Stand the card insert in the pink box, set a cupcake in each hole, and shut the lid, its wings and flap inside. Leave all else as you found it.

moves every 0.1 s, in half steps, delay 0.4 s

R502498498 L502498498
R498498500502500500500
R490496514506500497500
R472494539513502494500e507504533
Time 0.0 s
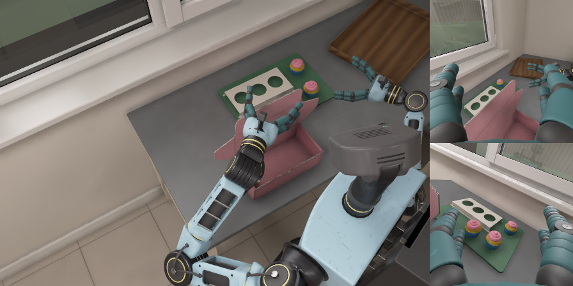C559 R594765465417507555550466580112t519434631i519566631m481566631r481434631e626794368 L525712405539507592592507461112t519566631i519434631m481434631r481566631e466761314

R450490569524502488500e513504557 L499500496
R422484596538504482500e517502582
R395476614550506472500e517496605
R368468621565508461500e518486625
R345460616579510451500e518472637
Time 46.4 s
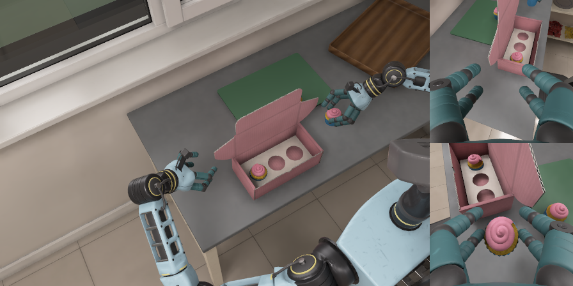C559 R577775433428567484478499597048t519468631i519532631m481533631r481467631e686734411 L475752380553563557573500432055t519536631i519464631m481464631r481536631e475754288

R383504440500478500500e383540566
R380504448500478500500m500494500
R383502456500480500500r500507499
R399502464502482502500
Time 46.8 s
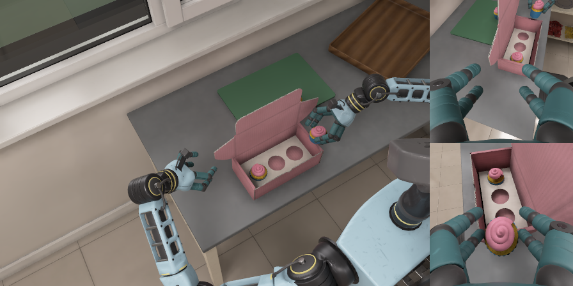C559 R557776417431567473464500593048t519468631i519532631m481533631r481467631e674740421 L475752380553563557573500432055t519536631i519464631m481464631r481536631e475753288

R423500472502488502500
R452500481502492502500
R476498492
hold
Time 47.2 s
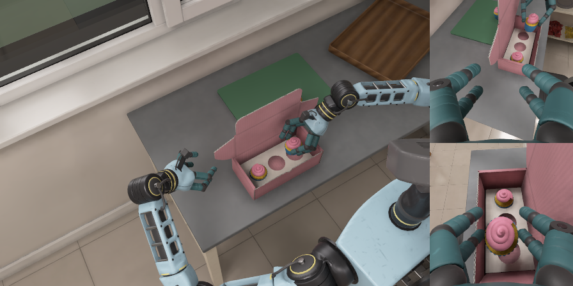C559 R540777410434567466454500589048t519468631i519532631m481533631r481468631e652746429 L475752380553563557573500432055t519536631i519464631m481464631r481536631e475754288

hold
Rr500506499
Rm500494499
hold
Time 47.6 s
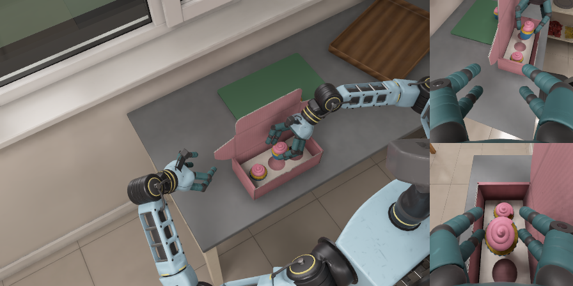C559 R533777408435567464451499587048t519468631i519532631m481533631r481468631e645747431 L475752380553563557573500432055t519536631i519464631m481464631r481536631e475754288

hold
R504498499
hold
hold
Rr500505500
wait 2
R502508502498500500500m500494499
R501520504
R501542504m500495499r500505499
R499562504
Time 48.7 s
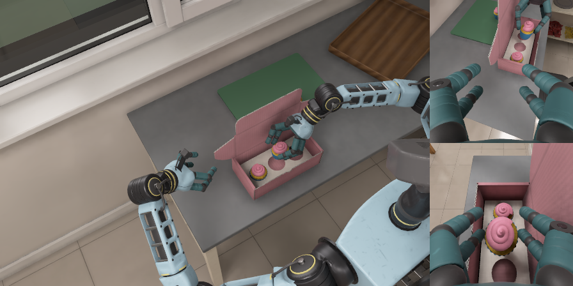C559 R533777408435567464451499587048t519468631i519532631m481532631r481468631e645747431 L475752380553563557573500432055t519536631i519464631m481464631r481536631e475754288

R501578504
R500584502
R502574502m500495499
R502560500
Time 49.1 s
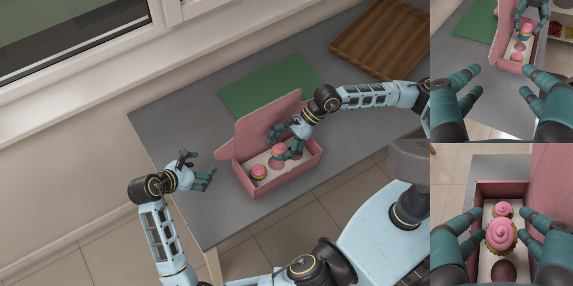C559 R533783409435567463451500587048t519468631i519532631m481532631r481467631e645750430 L475752380553563557573500432055t519536631i519464631m481464631r481536631e475754288

R502540500
R502524498
R502512498
Rm500496499
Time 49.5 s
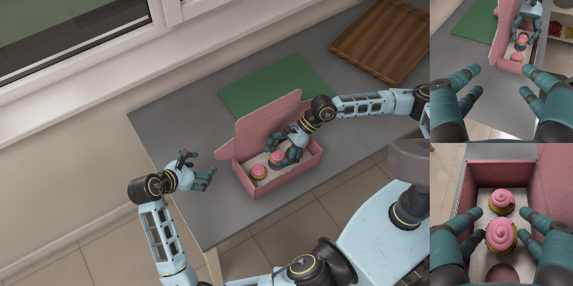C559 R533796409435567463451500587048t519468631i519532631m481532631r481467631e645755428 L475752380553563557573500432055t519536631i519464631m481464631r481536631e475754288

hold
hold
Rt500494500i500506500m500501500r500499500
Rt500488500i500512500m500509500r500491500
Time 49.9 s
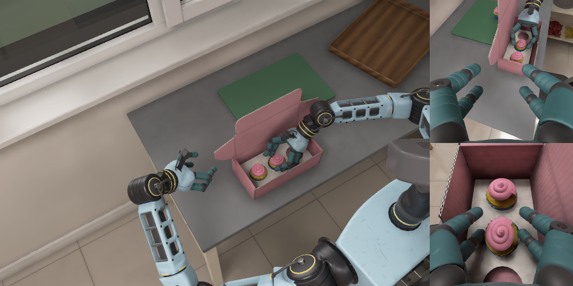C559 R533800409435567463451500587048t519468631i519532631m481532631r481468631e645757428 L475752380553563557573500432055t519536631i519464631m481464631r481536631e475754288

Rm500511500r500489500
Rt500494500m500512500r500487500
R504500499m500509500r500488500
Rm500507500r500490500
Rr500492500
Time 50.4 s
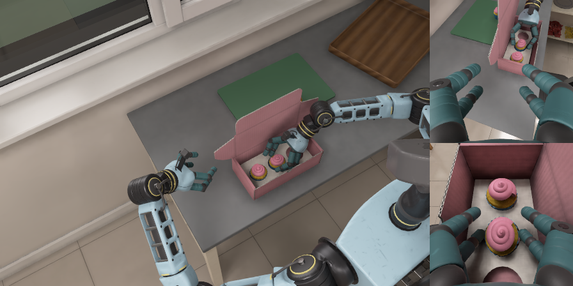C559 R532800409435567463451500587063t519460631i519539631m481536631r481466631e645757428 L475752380553563557573500432055t519536631i519464631m481464631r481536631e475754288

hold
Rm500499501
R502498498m500497500r500498499
R502494498m500496500r500499499
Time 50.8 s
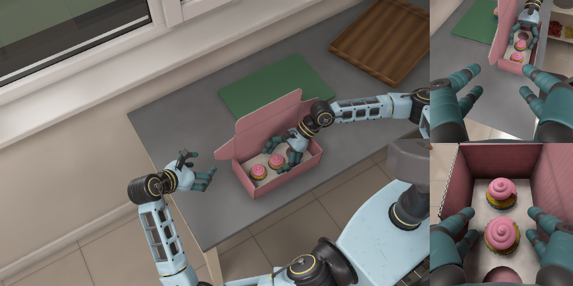C559 R533800409435567463451500587071t519456631i519544631m481547631r481454631e645757428 L475752380553563557573500432055t519536631i519464631m481464631r481536631e475754288

R502480498m500496500r500500499
R504460499r500502500
R510436500500504498500m500499500e509470509
R523418502500510498500r500502500e522454511
R546416509499518494500r500502500e548448506
R572424517499524494500r500502501
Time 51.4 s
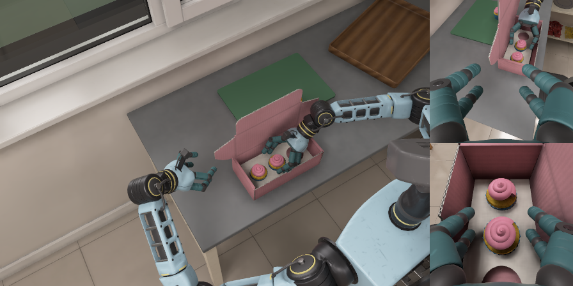C559 R533797409435567463451500587071t519456631i519544631m481544631r481452630e645756428 L475752380553563557573500432055t519536631i519464631m481464631r481536631e475754288

R596442527501528492500
R611456537501528492500
R619468546499524492500r500501500
R620476552499522492500
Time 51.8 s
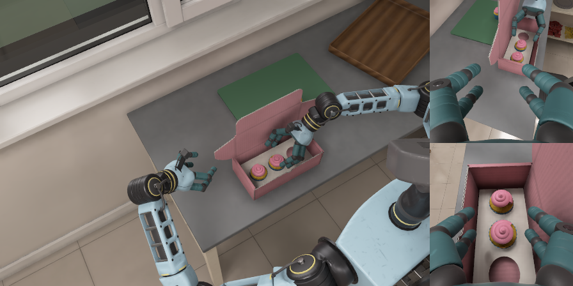C559 R537785410434568468457501590071t519456631i519544631m481544631r481454631e652747429 L475752380553562557573500432055t519536631i519464631m481464631r481536631e475754288

R617484560499520492500
R612488567499520492500
R606492576501518492500
R597494586501518492500
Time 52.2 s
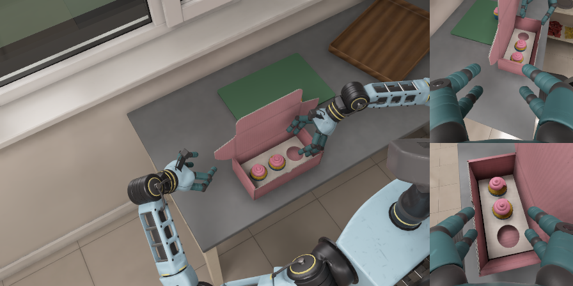C559 R556777417433571479473502596071t519456631i519544631m481544631r481455631e672740422 L475752380553562557573500432055t519536631i519464631m481464631r481536631e475754288

R583500598501518492500
R566504607501520492500
R539510615501522492500
R513516619501524492500
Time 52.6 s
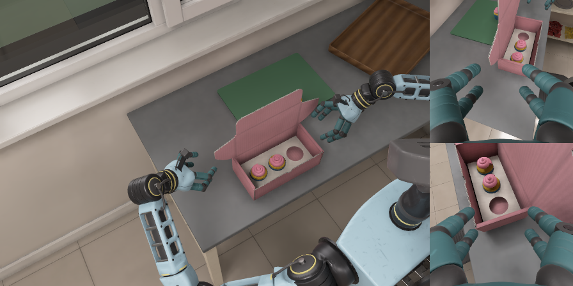C559 R575775429434574487484503599071t519456631i519544631m481544631r481456631e685734412 L475752380553563557573500432055t519536631i519464631m481464631r481536631e475754288

R478522615500524490500
R450526607502526489500e423530563
R423530589502530489500
R406534572504534489500
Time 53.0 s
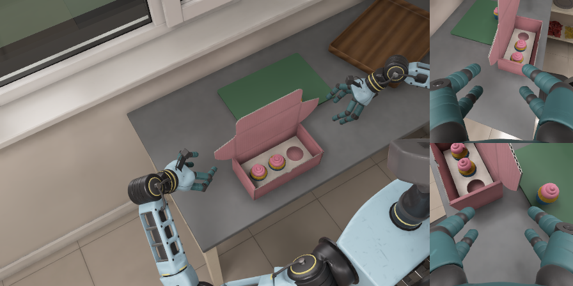C559 R585776451436577496498504600071t519456631i519544631m481544631r481456631e685734413 L475752380553563557573500432055t519536631i519464631m481464631r481536631e475754288

R399536551504536489500
R402536534504538489500
R422532517505532491500
R446524507503524493500
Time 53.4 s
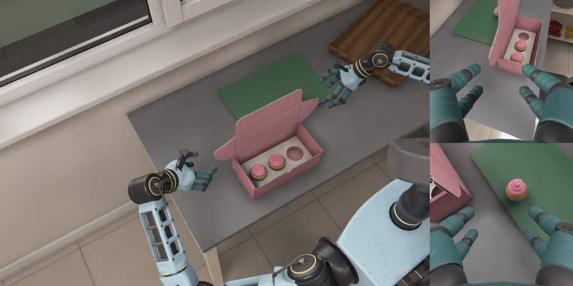C559 R576781466440580504512504599071t519456631i519544631m481544631r481456631e671739423 L475752381553563557573500432055t519536631i519464631m481464631r481536631e475754288

R472514501504514497500
hold
hold
hold
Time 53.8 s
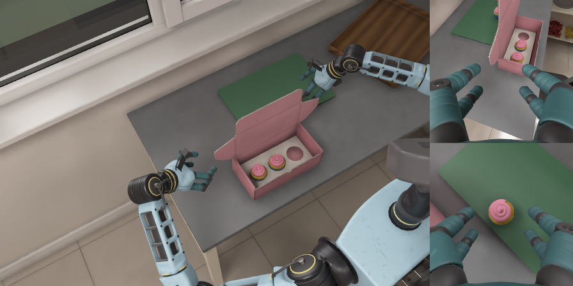C559 R559787473448584517532501595071t519456631i519544631m481544631r481456631e657742429 L475752380553563557573500432055t519536631i519464631m481464631r481536631e475754288

hold
hold
R498506500
R492516503
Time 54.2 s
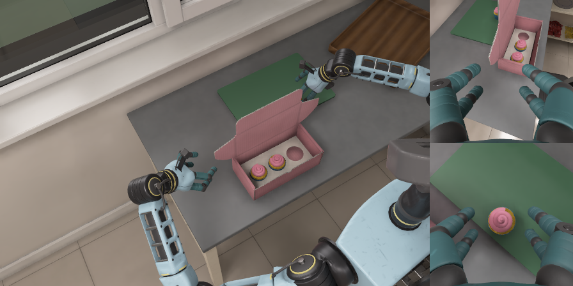C559 R558788473449584519535500594071t519456631i519544631m481544631r481456631e655742429 L475752380553563557573500432055t519536631i519464631m481464631r481536631e475754288

R486532504
R481544505
R481546505
R481542505
R486528504
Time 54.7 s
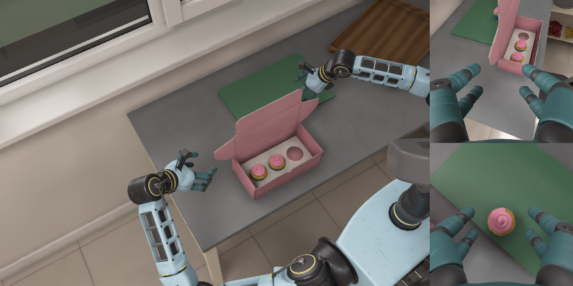C559 R557790473449584519535500594071t519456631i519544631m481544631r481456631e654743430 L475752380553563557573500432055t519536631i519464631m481464631r481536631e475754288

R492518501
R498508500
hold
hold
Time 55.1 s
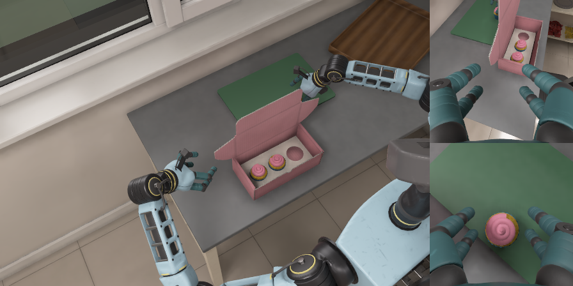C559 R553798474449584519535500594071t519456631i519544631m481544631r481456631e650746430 L475752380553563557573500432055t519536631i519464631m481464631r481536631e475754288

hold
Rt500511500i500489500m500489500r500511500
Rt500503500i500495500m500495500r500505500
Rt500503500m500496500
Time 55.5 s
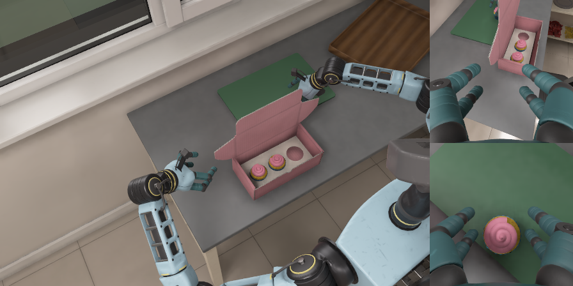C559 R553800475449584519535500594071t519456631i519544631m481544631r481456631e649747430 L475752380553563557573500432055t519536631i519464631m481464631r481536631e475754288

Rt500505500i500495500m500495500r500505500
Rt500505500
Rt500505500i500495500m500495500
Rt500501499r500504499
Rt500505499i500491499m500489499r500511499
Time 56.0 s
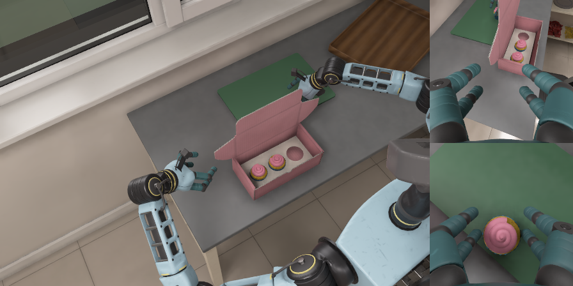C559 R553800475449584519535500594059t519462631i519538631m481538631r481462631e649747430 L475752380553563557573500432055t519536631i519464631m481464631r481536631e475754288

Rt500509498i500485497m500483497r500517497
Rm500483497r500517497
Rt500497501i500506501m500498500r500503500
Rm500498500
Ri500510502r500503500
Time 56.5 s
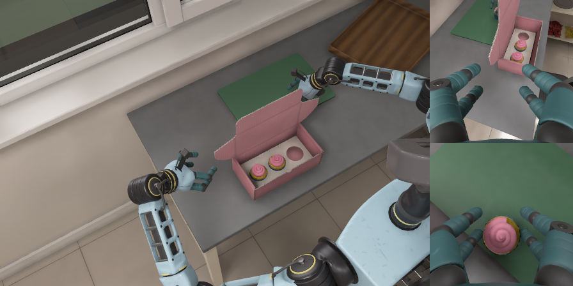C559 R553800475449584519535500594040t519471630i519527631m481535631r481465631e649747430 L475752380553563557573500432055t519536631i519464631m481464631r481536631e475754288

Rm500497500
R502496498r500504500
R504488497500498500500m500496500r500505500
R514472498500492500500
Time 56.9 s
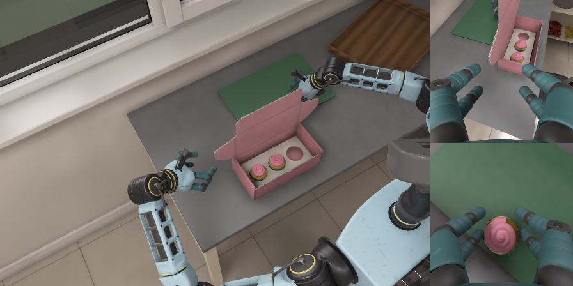C559 R553800475449584519535500594046t519468631i519531631m481534631r481465631e649747430 L475752380553563557573500432055t519536631i519464631m481464631r481536631e475754288

R532454495500482500500
R555438487500474500500m500495500
R577430477500466500500m500495499r500505499
R591428463500462500500m500494499
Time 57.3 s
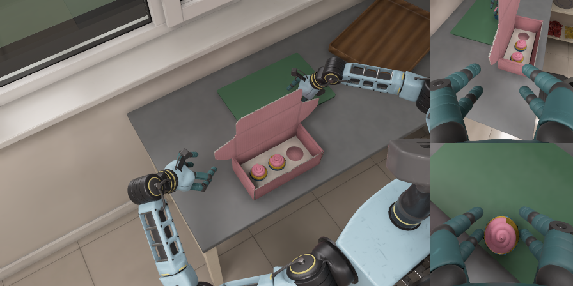C559 R553799475449584519535500594048t519468631i519532631m481535631r481466631e650746430 L475752380553563557573500432055t519536631i519464631m481464631r481536631e475754288

R597430450498462500500
R593434434498464498500r500506499
R584438420498466498500
R570446404498466498500m500494499
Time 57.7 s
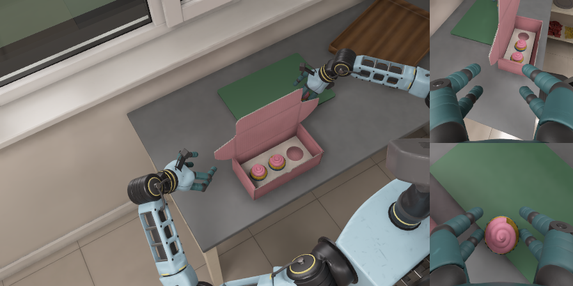C559 R562789472447584511520499598048t519468631i519532631m481534631r481466631e661742428 L475752380553563557573500432055t519536631i519464631m481464631r481536631e475754288

R549454391498466498500
R522464383498466500500r500506499
R493474380498466500500m500494499
R463486382498466500500
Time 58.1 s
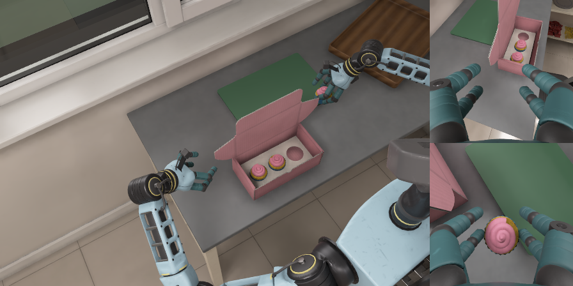C559 R578777461446584500499499600048t519468631i519532631m481534631r481467631e675737421 L475752380553563557573500432055t519536631i519464631m481464631r481536631e475754288

R436498391498468498500e460508531
R414508405498470498500e433514547
R399516417498472500500
R393522430498474500500r500506500
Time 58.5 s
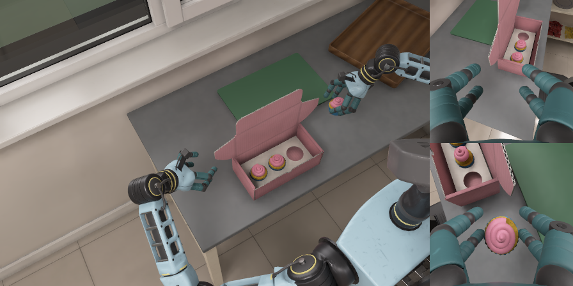C559 R581772441446584490480499598048t519468631i519532631m481533631r481467631e680735417 L475752380553563557573500432055t519536631i519464631m481464631r481536631e475754288

R391524441498476500500
R403522453500480500500
R424516466500484502500
R452510477500490502500r500506499
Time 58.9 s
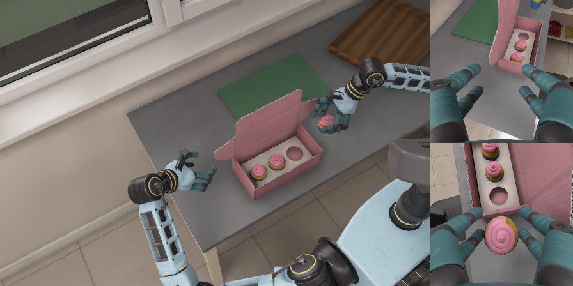C559 R566773425450584480463500593048t519468631i519532631m481533631r481467631e666738426 L475752380553563557573500432055t519536631i519464631m481464631r481536631e475754288

hold
Rm500494500
Rr500506499
hold
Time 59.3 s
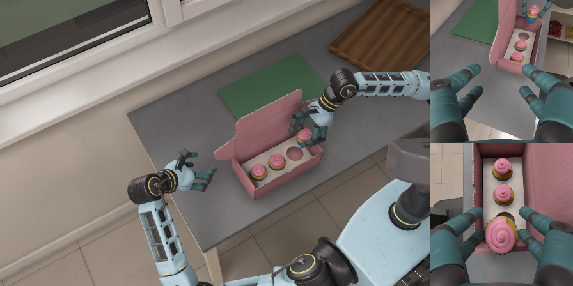C559 R549777417453584473452501588048t519468631i519532631m481533631r481467631e651742431 L475752380553563557573500432055t519536631i519464631m481464631r481536631e475754288

hold
R500508502
R501520504500500502500m500494499
R501542504
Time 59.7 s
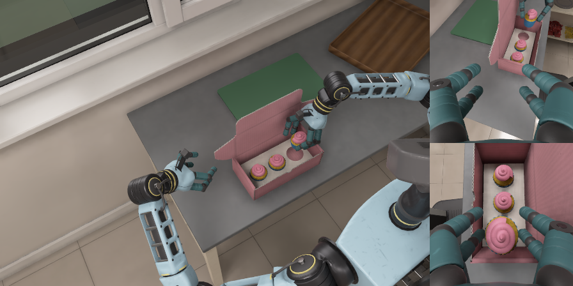C559 R548777416453584473451501587048t519468631i519532631m481533631r481468631e650742431 L475752380553563557573500432055t519536631i519464631m481464631r481536631e475754288

R501562506
R501578504502500502500
R500584502
R502574500r500505499
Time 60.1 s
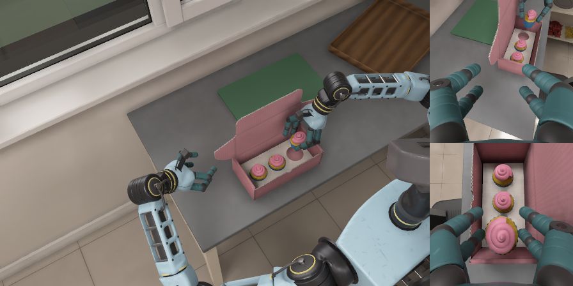C559 R548780417453584473451500587048t519468631i519532631m481533631r481468631e650743430 L475752380553563557573500432055t519536631i519464631m481464631r481536631e475754288

R502560500
R502540500500500500500
R502524500
R502510500
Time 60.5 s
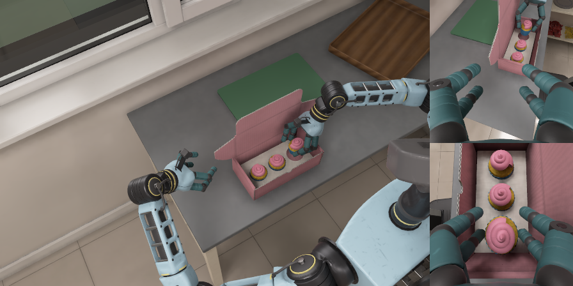C559 R548795418452584474451500587048t519468631i519532631m481532631r481468631e651748429 L475752380553563557573500432055t519536631i519464631m481464631r481536631e475754288

Rr500505499
Rm500495499
hold
hold
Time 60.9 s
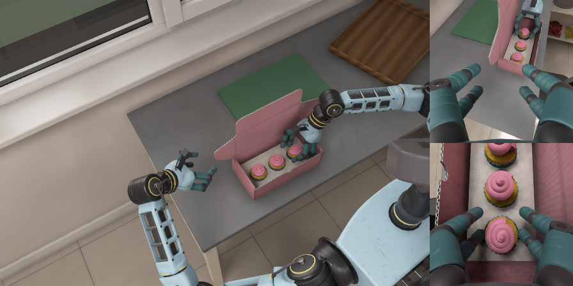C559 R548800418452584473451500587048t519468631i519532631m481532631r481467631e651750429 L475752380553563557573500432055t519536631i519464631m481464631r481536631e475754288

Rt500488500i500512500m500507500r500492500
Rm500509500r500490500
Rm500511500r500488500
Rm500510500r500490500
Rm500508500r500492500
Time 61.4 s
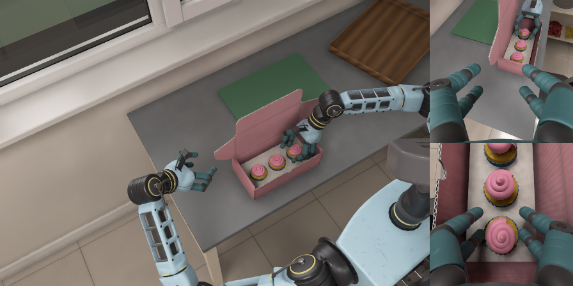C559 R548800418452584474451500587053t519465632i519534632m481533631r481467631e651750429 L475752380553563557573500432055t519536631i519464631m481464631r481536631e475754288

Rr500494500
hold
Rm500500499
R502498500m500498500r500499500
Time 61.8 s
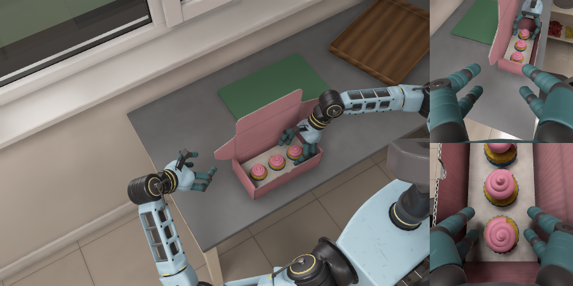C559 R548800418452584474451500587071t519456631i519544631m481545631r481455631e651750429 L475752380553563557573500432055t519536631i519464631m481464631r481536631e475754288

R502494500r500501500
R502482500 L504498501498498498500
R502460498r500503500e499480506 L509496503495496497500
R506432497496506501500 L516492510488494490500
R516402497490514502500 L523490517481488485500
R530384497482526501500 L530486523474484478500
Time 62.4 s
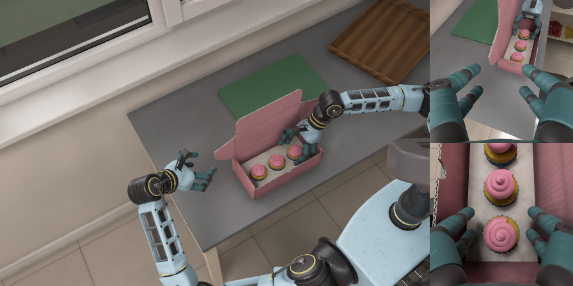C559 R548800418452584474451500587071t519456631i519544631m481545631r481453631e651750429 L475752380553563557573500432055t519536631i519464631m481464631r481536631e475754288

R545378501472538501500r500501500 L537486526470482475500
R558380509462546500500 L539484528469480473500
R564386522454550501500 L539482530469480473500
R563392538450552502500 L539482530469480473500
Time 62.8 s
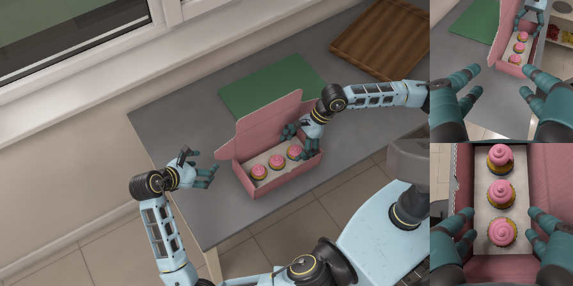C559 R549788417450583474456502590072t519456631i519544631m481544631r481455631e654744429 L477751382555563555576490436055t519536631i519464631m481464631r481536631e474753292

R556400558448552502500 L539484530467480473500
R550408571445550501500 L537484528469480473500
R545414578447546500500 L535484527470480475500
R538426571454540501500 L530486523474482478500
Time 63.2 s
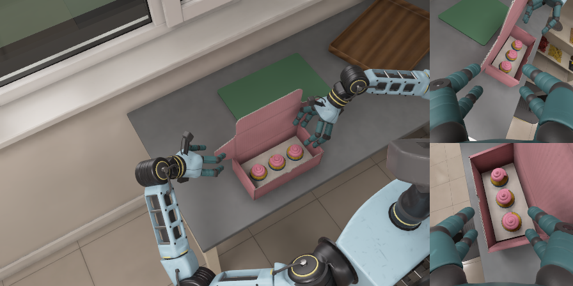C559 R558767420442576471481523596072t519456631i519544631m481544631r481456631e666738426 L484749388559564549579466449055t519536631i519464631m481464631r481536631e474752300

R529444552466530501500 L525490516481488483500
R517464532478520502500 L516494510488492490500
L509496503495496495500
hold
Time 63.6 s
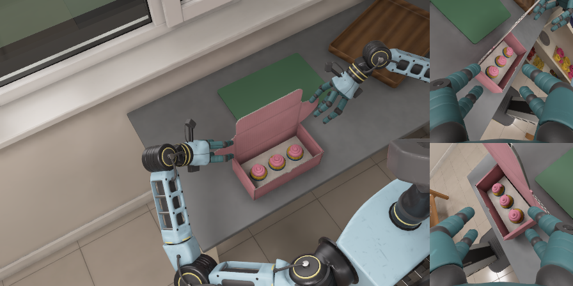C559 R567751432433566467509551585072t519456631i519544631m481544631r481456631e672735423 L490746393564563544577445467055t519536631i519464631m481464631r481536631e474751306

hold
hold
hold
hold
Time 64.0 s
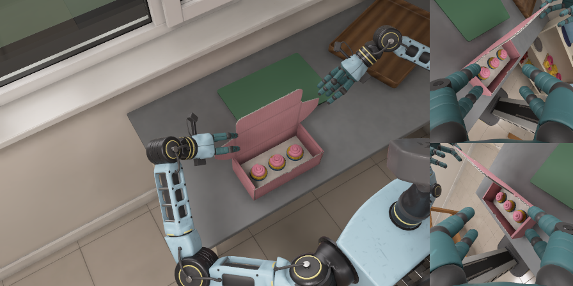C559 R569745438429561466517562576072t519456631i519544631m481544631r481456631e673735422 L493745395566562543575438475055t519536631i519464631m481464631r481536631e474751308

hold
R499500496
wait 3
R498496498495504497500t500504500i500496500m500495500r500506500 L502496502495496497500
R494494499489510494500 L505494505489490492500
R488488498476520490500t500504500i500496500m500495500e489494508 L508488511479480485500
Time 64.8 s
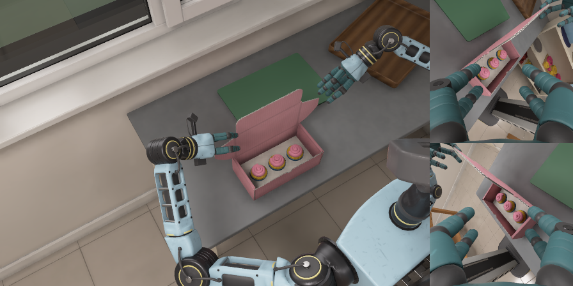C559 R569745437429561467518562576072t519456631i519544631m481544631r481456631e673735422 L493745395566562543574438475055t519536631i519464631m481464631r481536631e474751308

R481484497466528487500t500505500i500496500m500495500r500505500e484490511 L510484515470472478500
R475478498459534484500i500496500m500496500 L513480518463466474500
R474478500456538481500i500496500m500495500r500505500 L513480520461464472500
R476478500454538481500t500506499i500489499m500489499r500511499 L513480520459462470500
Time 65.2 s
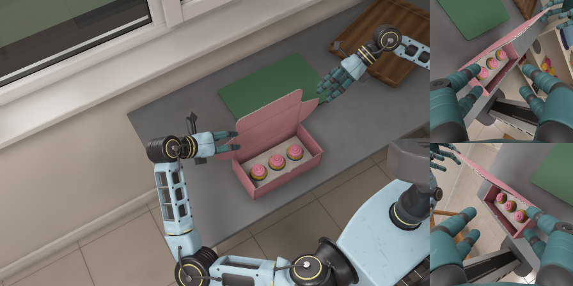C559 R568744438429562467524566571065t519460631i519541631m481540631r481461631e672734423 L493744396566562543573434482055t519536631i519464631m481464631r481536631e475750309

R477480498454540481500t500502500i500497500m500497500r500503500 L513480520459460470500
R479482497452540481500t500499500i500501500m500502500r500498500 L513482516459460470500
R481484497452540481500t500498500 L512486514459462472500
R483490497454538481500 L512490512459462472500
